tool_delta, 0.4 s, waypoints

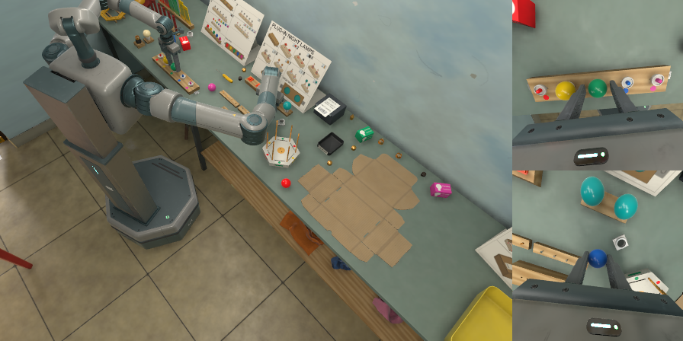R 73 1300 1125, 0 100 0, 81 0 -58, 42. L -449 1308 1479, 0 100 0, 70 0 -71, 59. Base. Camera 1364, 1 85 52, 100 -1 0

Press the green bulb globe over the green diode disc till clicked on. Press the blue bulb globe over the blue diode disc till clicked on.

R497428480500500499490 L514472450501500499500 B500501500
